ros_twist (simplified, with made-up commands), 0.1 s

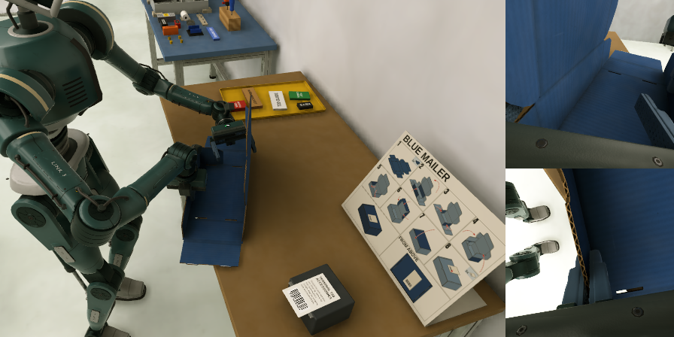R 402 -70 886, 0 25 -97, 100 1 0, 3. L 526 95 935, 35 -93 -13, -94 -33 -12, 110. Base. Camera 601 -931 1763, -1 75 -66, 100 6 4

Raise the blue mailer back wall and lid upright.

right_twist: {linear: {x: -0.003, y: 0.002, z: 0.002}, angular: {x: 0.01, y: 0.06, z: 0.00}}
right_gripper: {position: 0.022}
left_twist: {linear: {x: -0.014, y: -0.003, z: -0.033}, angular: {x: -0.14, y: -0.21, z: 0.00}}
left_gripper: {position: 0.110}
cmd_vel: {linear: {x: 0.000, y: 0.000}, angular: {z: 0.00}}
